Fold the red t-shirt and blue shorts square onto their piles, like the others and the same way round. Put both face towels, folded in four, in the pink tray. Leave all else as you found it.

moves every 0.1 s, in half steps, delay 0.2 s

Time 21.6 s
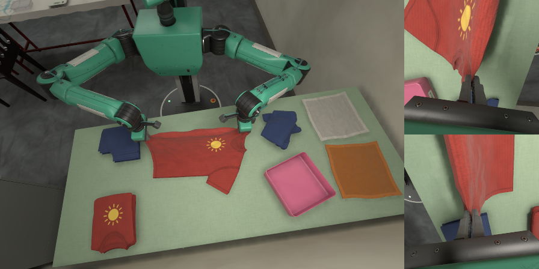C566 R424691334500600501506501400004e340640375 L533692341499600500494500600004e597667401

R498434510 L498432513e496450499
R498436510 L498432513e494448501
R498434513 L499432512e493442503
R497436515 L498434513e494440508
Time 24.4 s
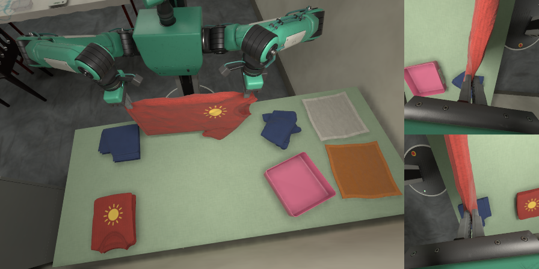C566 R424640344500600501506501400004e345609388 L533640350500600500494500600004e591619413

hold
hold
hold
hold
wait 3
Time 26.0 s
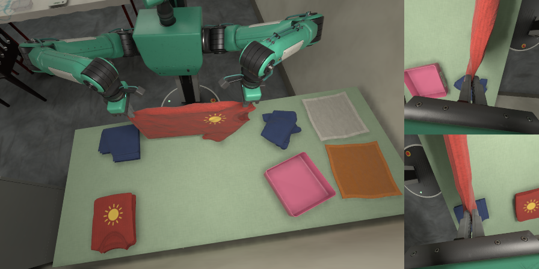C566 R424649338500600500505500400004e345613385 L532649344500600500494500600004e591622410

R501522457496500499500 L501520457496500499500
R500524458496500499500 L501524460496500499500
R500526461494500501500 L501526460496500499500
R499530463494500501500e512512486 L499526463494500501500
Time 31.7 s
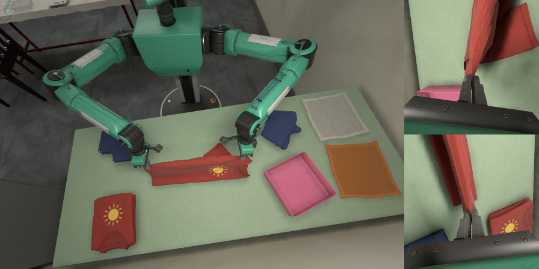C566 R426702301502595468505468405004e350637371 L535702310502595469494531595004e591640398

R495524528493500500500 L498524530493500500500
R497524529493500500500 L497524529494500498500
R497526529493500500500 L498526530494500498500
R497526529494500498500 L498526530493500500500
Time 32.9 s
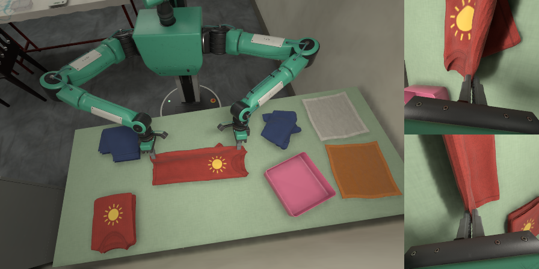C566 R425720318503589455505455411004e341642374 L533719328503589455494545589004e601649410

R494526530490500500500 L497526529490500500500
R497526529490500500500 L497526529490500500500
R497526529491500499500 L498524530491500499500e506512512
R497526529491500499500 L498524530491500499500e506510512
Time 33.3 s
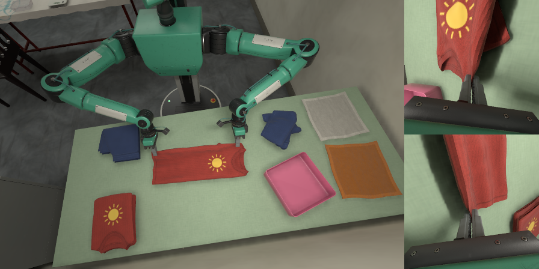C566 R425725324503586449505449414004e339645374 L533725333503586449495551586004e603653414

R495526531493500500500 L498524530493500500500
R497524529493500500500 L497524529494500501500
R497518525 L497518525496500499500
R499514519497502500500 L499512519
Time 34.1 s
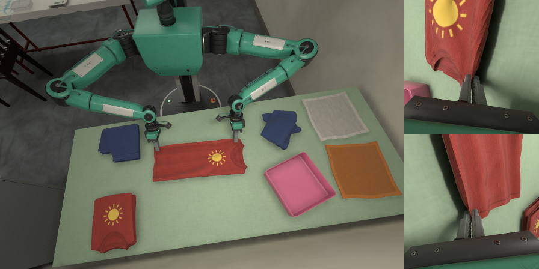C566 R424734333503582442504442418004e338652374 L533734342503582443495557582004e606658419

hold
hold
R498498499e507494497
Le502508501
hold
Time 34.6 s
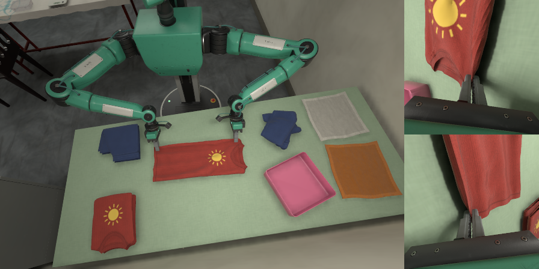C566 R424734333503582442504442418004e338652374 L533734342503582443495557582004e606658419

hold
hold
hold
hold
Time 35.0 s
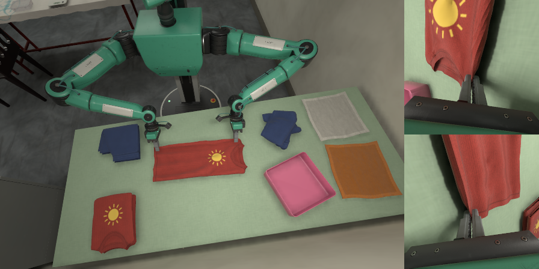C566 R424734332503582442504442418004e338651374 L533733342503582443495557582004e606659419

R499500502500500500514 L499498502500500500514
hold
R499498502
hold
R499494504 L499494504
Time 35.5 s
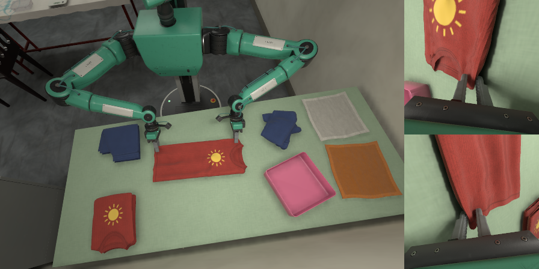C566 R424734332503582443504442418018e338651374 L533734342503582443495557582018e606659419

R498484513 L498484513
R497468525500500500507 L497468525498500499506
R496446534e492462511 L498444535
R498428535500500500506 L498426535500500500510
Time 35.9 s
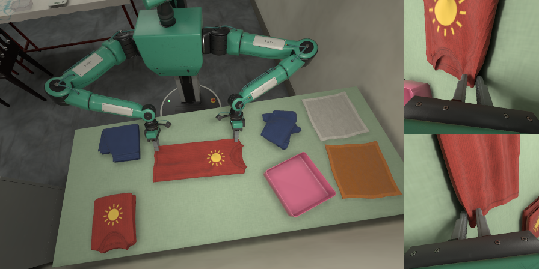C566 R424732334503582442504442418018e338651374 L533732344503582443495557582018e606659420

R497412529 L498414530
R498418520500502500503 L498418520500500500503
R498444510502512497500 L496444512503496500500
R498476506505522493500 L495476507506492502500
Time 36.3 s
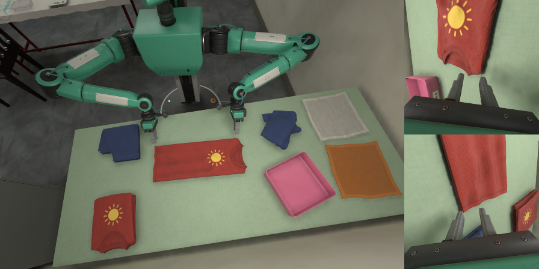C566 R424716340503582442504442419034e335642378 L532716350503582443495557582034e609657428

R496494502504530491500 L493494503508488503500
R496498502504532491504e517500490 L492498501509488504503
R498500503505534489500 L489500505509488504500
R499500502505536489500 L487500505508486506500
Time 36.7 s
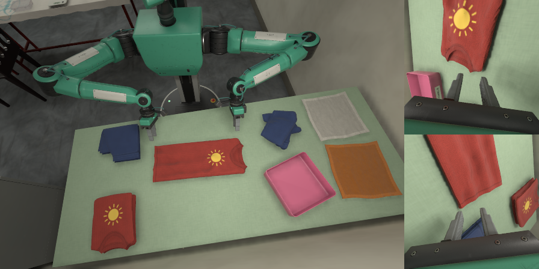C566 R424711341498583445488445418038e336638378 L531711351505584446489554584037e608655427

R498502503505536489500 L484500506508486506500
R496500502505536489503 L481500503509488504503
R497500500505536489500 L478500504508488503500
R500500500505534489500 L476500503508486503500e481476460
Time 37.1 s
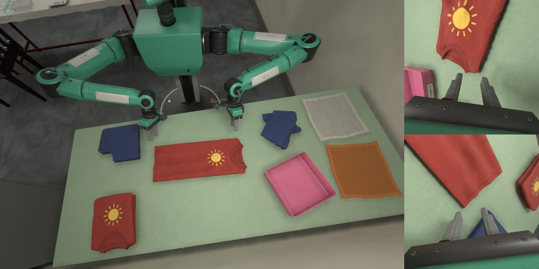C566 R424712341491586450463450422041e339639376 L529712352507588453479548585040e606653422

R500500500504534491500 L476500503508486506500
R500500500504534491503e513500492 L473498503509488504504
R500500500505536489500 L469500505509488504500
R501498498505534489500 L466500503509488504500
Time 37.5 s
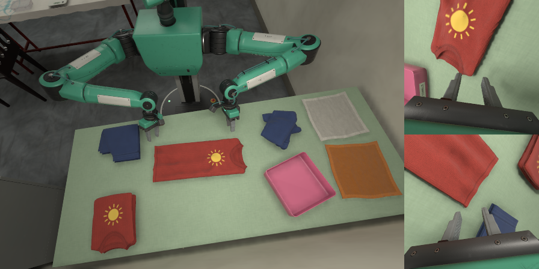C566 R424712341485589456440457432044e341641374 L524712352508591459469541586044e603649415

R501500496505534489500 L463500501508488506500
R501500496505534489503 L462500502508488506503
R502502497505536489500 L459500503509486504500
R503502495505536489500 L458500500509486504500
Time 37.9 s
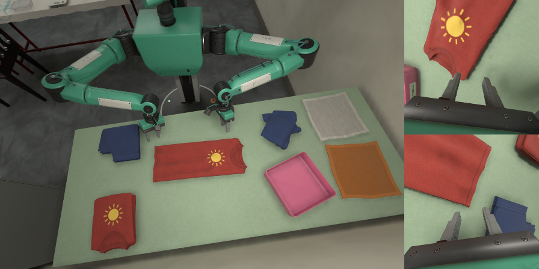C566 R424712340482592464422465448047e343642373 L517713352508594466460535585047e598646406

R503500492505536489500 L456500501508488506500
R504500491505534489503 L453502501508488506503
R507502490504534491500 L451502500509488504500e456484452
R505502489505534489500 L448500498509488504500
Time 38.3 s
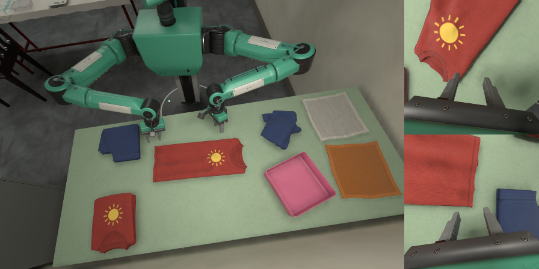C566 R425713338481594473409473469050e345645371 L509713352508596473451528583050e591644397

R506502487505536489500 L445500498508488506500
R505502486505536489504 L442502499508488506503
R508502486505534489500 L442502499509488504500
R508502481504534488500 L442502496509486504500
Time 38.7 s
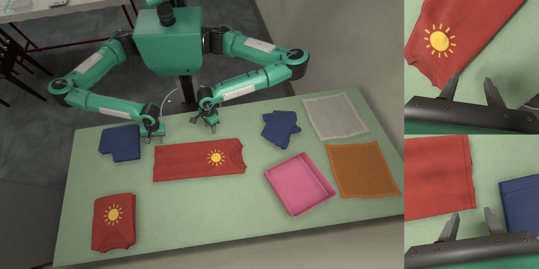C566 R426714336483597481402481493054e346647370 L497714351507598480443521579053e582641387

R509502480505534489500 L437502495508486506500
R509502477504534491503 L436502497508488506503e447498461
R510502475505536489500 L433502495508488506500e438498459
R508502474505536489500 L432502492507488505500e442504461
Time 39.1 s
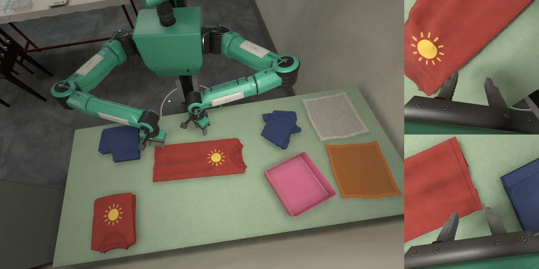C566 R428715331487599489402489517057e348650369 L485715350506599487435514574056e571641378

R510502472505534489500 L430504492508488506500e440508463
R512504469502534490503 L427504493509488504504
R513504468504534488500 L424504490509486504500
R511504466505534489500 L426504490508488506500
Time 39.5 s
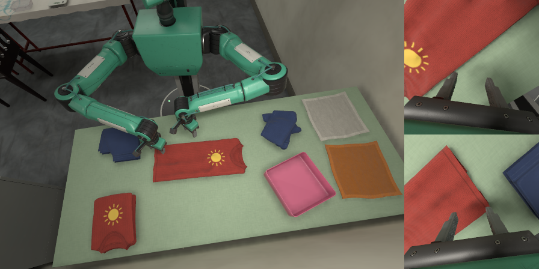C566 R430715325493600496409495541060e350653368 L471715348503600493428507569060e559641370

R508502471503528492500 L440504492507490505500
R508502481502520494500 L457502495505494503500
R506500492 L477498498
L494498501499498502500
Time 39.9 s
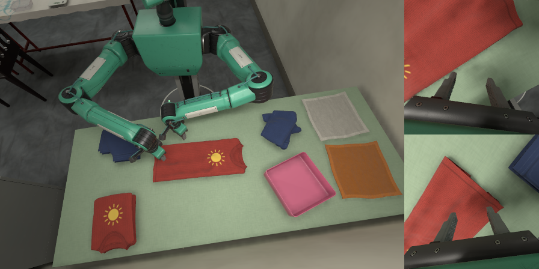C566 R433717318499600500420499560060e353655366 L457717346501600500422501563060e546643364

hold
hold
hold
L499498502
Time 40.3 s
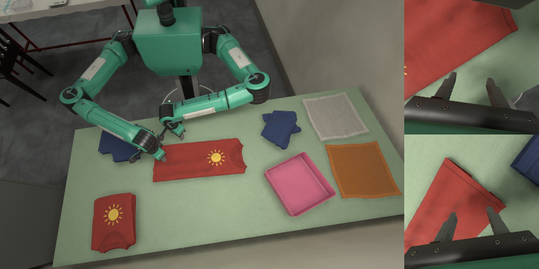C566 R433717318500600500422500562060e353656366 L455717345500600500422500562060e544644363

hold
L502500501
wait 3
B500499501
B501495507
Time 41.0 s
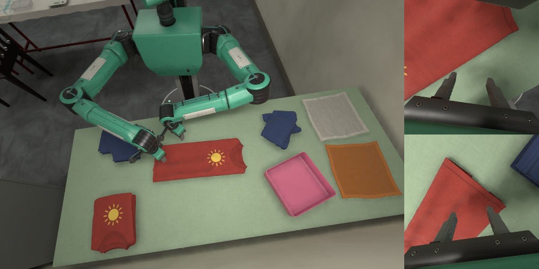C566 R433717318500600500422500562060e353656366 L455717345500600500422500562060e544644363

B504487518
B507478531
B510470543
B513462553
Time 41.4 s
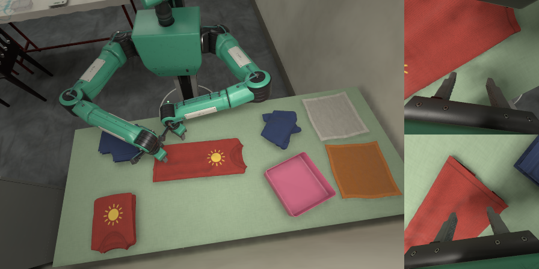C566 R435716316500600500420500559060e353656363 L457717345500600499420500559060e544644365

R497498500 B515457561
B518451570
B519447576
B520445578
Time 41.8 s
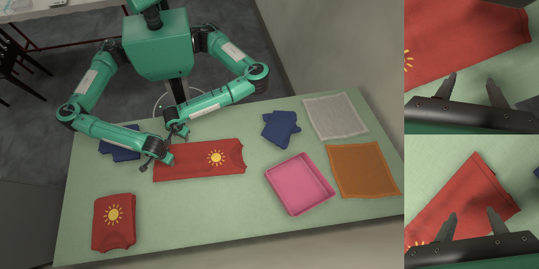C566 R445717310500600500411500546060e356656345 L461717342500600500411500546060e545644374

B521444581
B521444581
B520446578
B518450571
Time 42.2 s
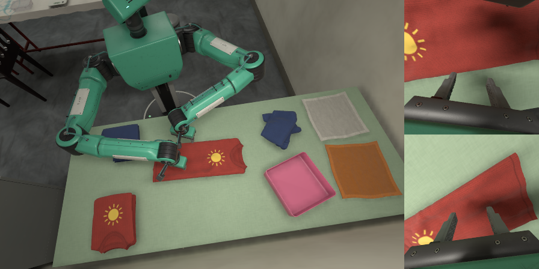C566 R460717304500600500403500524060e365656319 L468717339500600500403500524060e542644390

B516455564
B514460558
B511467547
B508475536
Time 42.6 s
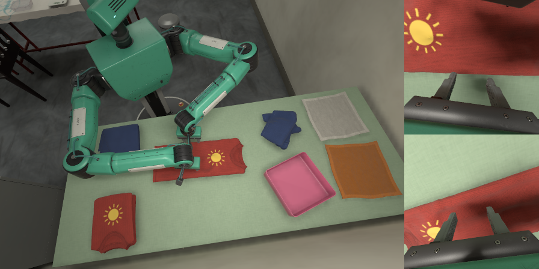C566 R474717302500600500400500504060e379656296 L475717337500600500400500504060e537644403

B505483524
B502492511
hold
hold
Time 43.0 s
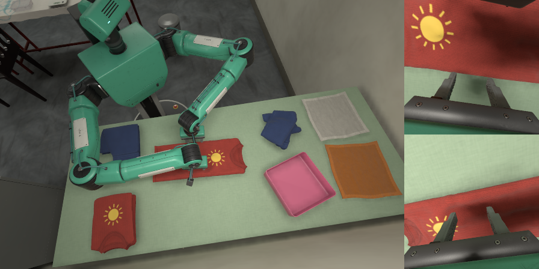C566 R480717302500600500400500494060e388656285 L479717337500600500400500494060e533644410

hold
hold
hold
hold
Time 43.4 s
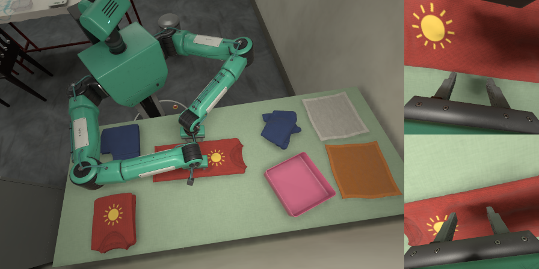C566 R480717302500600500400500494060e389656285 L479717338500600500400500494060e533644410

hold
R499506502 L499506502
R500514500500500500503 L499514502500500500503
R500524500 L500526500
R502530501500498500503 L498532499500498500504
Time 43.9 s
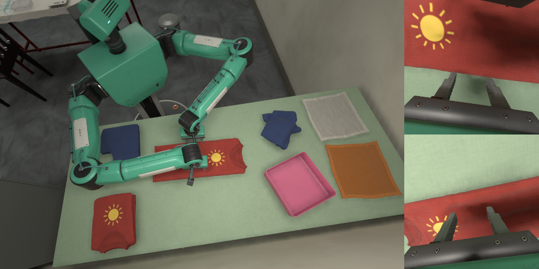C566 R480718302500600500400500494060e389656285 L479718338500600500400500494060e533644410

R502536501 L498534499
R502536501 L498536499500498500505
R501534498 L500536500
R500532500500498500500 L499534502
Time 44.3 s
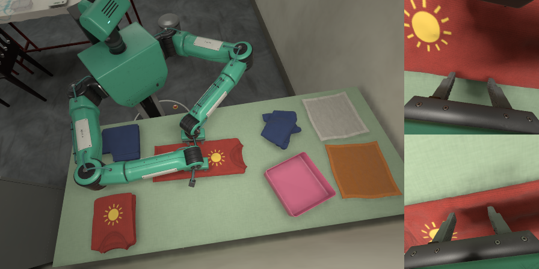C566 R481725302500600500400500493064e389660285 L479725337500600500400500493065e533648408

R500528500 L500528500
R502520501500498500503 L498520499
Le498502496
R499502502
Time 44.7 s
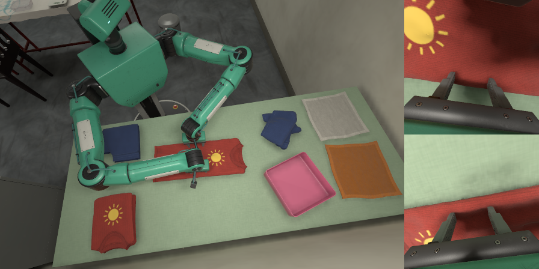C566 R481731301500600500400500493064e390664285 L479732337500600500400500493065e533652407

R497498500498500499497
L499498502
R499498502
hold
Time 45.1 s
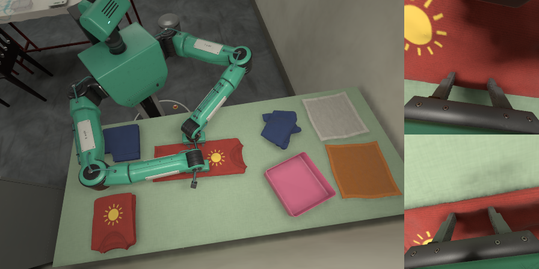C566 R481732301500600500400500492064e390664286 L479733337500600500400500493065e533652407

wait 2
R499498502500500500503
R500498503
R500498503500500500497
hold
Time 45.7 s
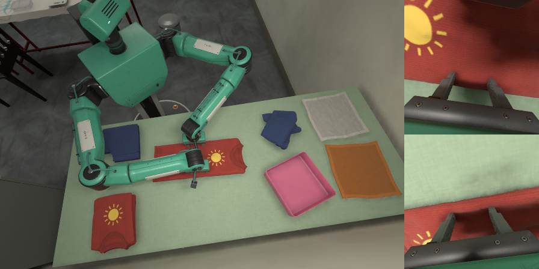C566 R482732302500600500400500492067e390664286 L479733337500600500400500493065e533652407

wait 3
L499500502
R499502502500500500503 L499502502
R499504502 L499506502
R499506502 L499506502
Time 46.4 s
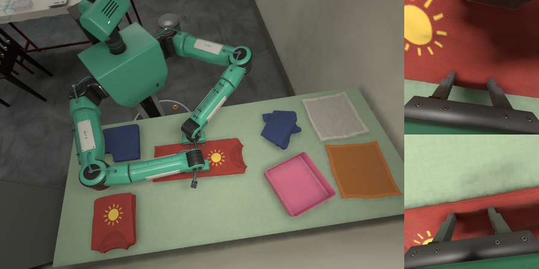C566 R482732302500600500400500492064e391664286 L479733337500600500400500493065e533652407

R499506502500500500497 L499506502
R499506502 L499506502
R499506502 L499506502
R499506502 L499504502
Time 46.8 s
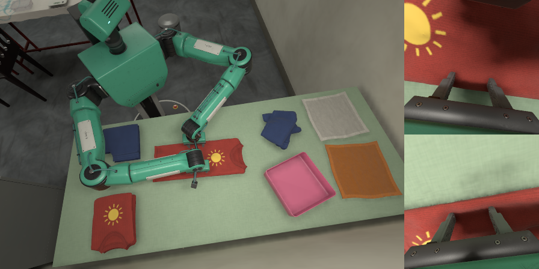C566 R482734302500600500400500492065e391665286 L479734337500600500400500493065e533653407

R499506502 L500504500
R499504502 L498506499
R499504502500500500490 L497506500500498500490
R499504502 L499506502
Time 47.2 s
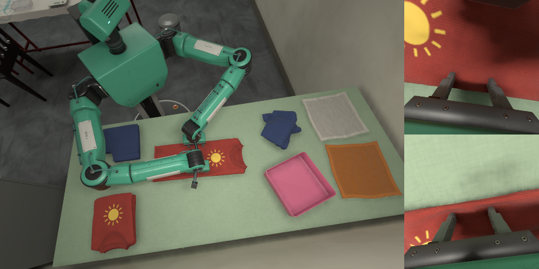C566 R482735302500600500400500492064e391666286 L479736337500600500400500493065e533654407

R497504500
L499504502500500500497
R497506500
L499506502
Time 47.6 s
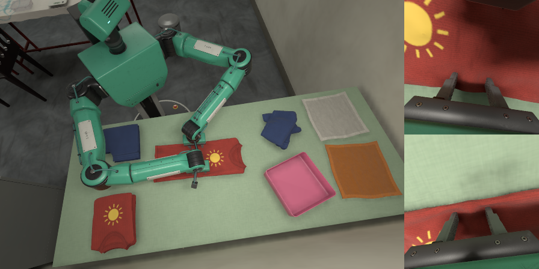C566 R482736302500600500400500492054e391666286 L479736337500600500400500492056e533655406

R499504502500500500490 L499506502500500500490
L500504503
R497506500500500500497
hold
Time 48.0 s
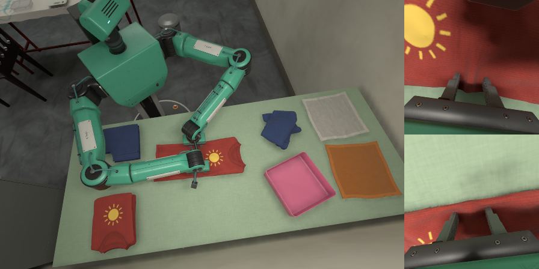C566 R482736302500600500400500492045e391666286 L479736337500600500400500492044e533655406

R497506500500500500490 L499504502500500500490
hold
R500504500 L499506502500500500497
hold
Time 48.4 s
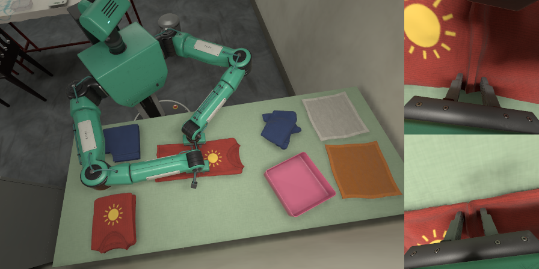C566 R482736302501600500400501492034e390666286 L479736337500600500400500492034e533655406

R499506502502502501490 L500504503502500501490
R497506500502502501490
R497506500500500500497 L499506502500500500497
hold
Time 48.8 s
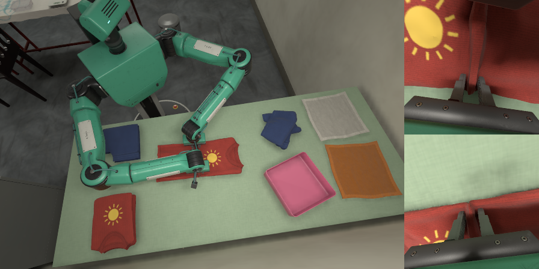C566 R482736302500600500400500492025e391666286 L479736337500600500400500492023e533655406

R499504502
R500500500 L500500500
hold
hold
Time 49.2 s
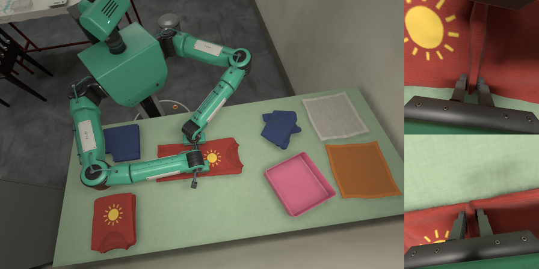C566 R482736302500600500400500492023e391666286 L479736337500600500400500492021e533655406

hold
L499500502
R499500502500500500490 L499500502500500500490
R499502502500500500490 L499502502
R499502502500500500490 L499504502500500500497
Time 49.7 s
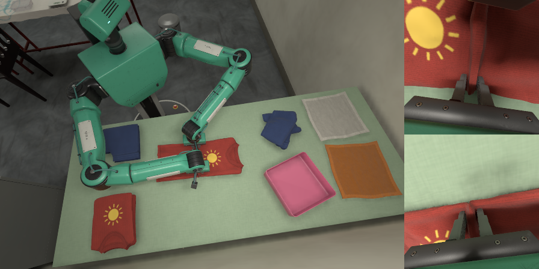C566 R482736302500600500400500492023e391666286 L479736337500600500400500492019e533655406

R497504500
hold
hold
R499498502 L499498502
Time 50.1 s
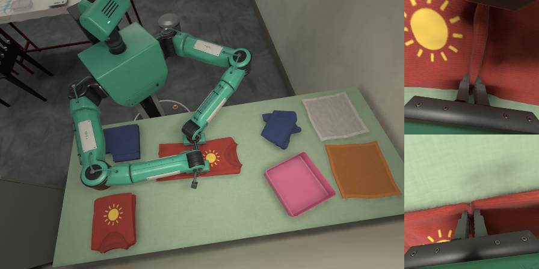C566 R482736302500600500400500492011e391666286 L479736337500600500400500492010e533655406

hold
R499500502 L500500500500500500504
R499500502500500500503
L499500502
R500500500500500500497
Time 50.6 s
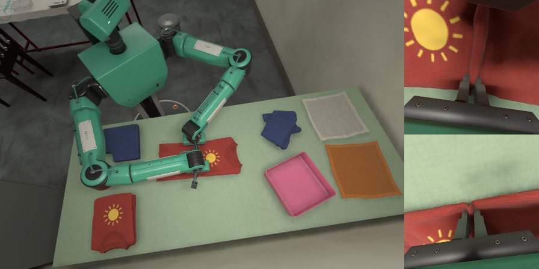C566 R482735302500600500400500493013e391666286 L479736336500600500400500492010e533655406

L499500502500500500504
L499500502500500500496
hold
hold
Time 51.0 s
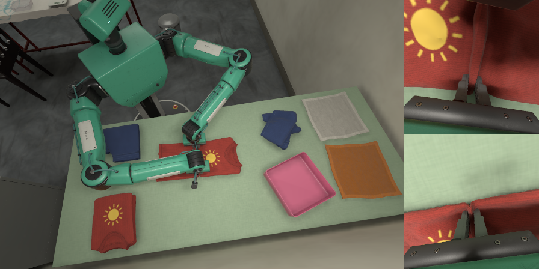C566 R482735302500600500400500493011e391666286 L479736337500600500400500492011e533655406

R497500500500500500494 L499500502500500500494
R497500500500500500494 L499500502500500500494
hold
R499500502
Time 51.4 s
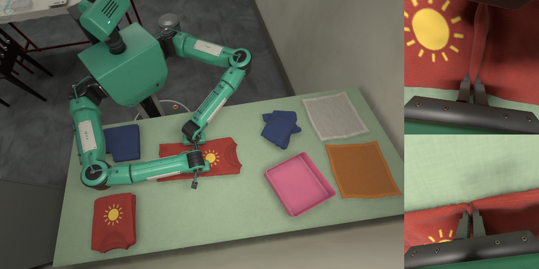C566 R482735302500600500400500493007e391666286 L479736337500600500400500492007e533655406

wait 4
R499488502 L499488502
R499476502 L499476502
R499458502 L499458502
R497448500 L499448502
R497442500 L499442502
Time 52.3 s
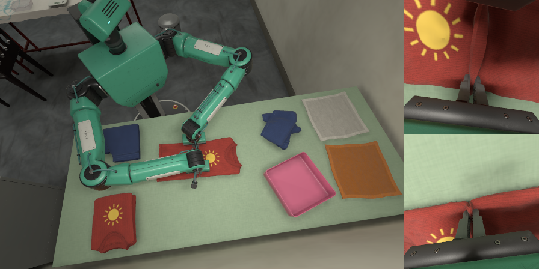C566 R482732302500600500400500493006e391665286 L479733337500600500400500492007e533654407

R499442502 L499442502e498468506
R499442502 L499442502
R499440502 L500442500
R499442502 L500444503
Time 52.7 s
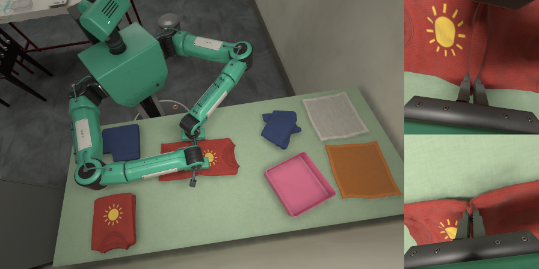C566 R482721302500600500400500493006e390660285 L479721337500600500400500492007e533648408

R500442500 L500442503
R499442502 L499442502
R499442502 L499442502
R499442502 L499442502e494470505
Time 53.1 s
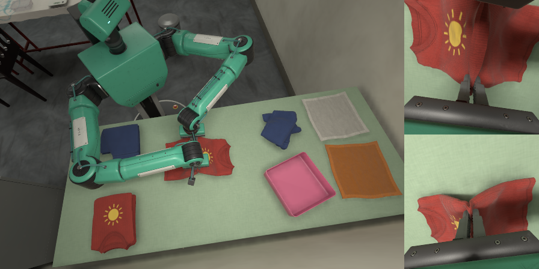C566 R482709302500600500400500492006e390654286 L479709337500600500400500492007e533642410

R499442502 L499442502
R499442502 L499442502
R499442502 L499442502
R499442502 L499442502
